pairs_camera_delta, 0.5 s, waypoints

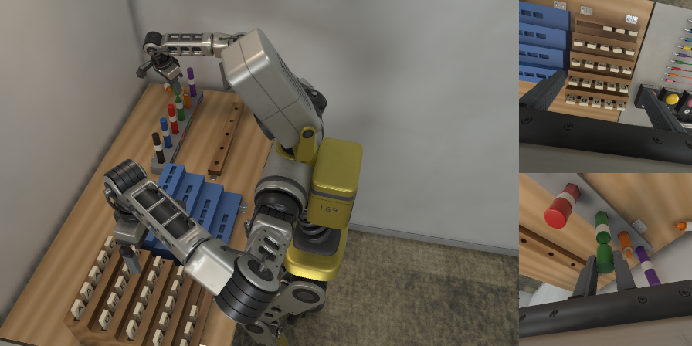R -302 -309 1587, 18 51 84, -69 -54 48, 23. L -238 153 936, 0 67 74, -26 72 -65, 110. Base. Camera 1159, 0 -67 -74

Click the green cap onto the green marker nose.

R: position x=+0 y=+31 z=+37 grip=-23 | L: position x=+0 y=-1 z=+1 | base forward=+0 left=+0 turn_left=+0.0
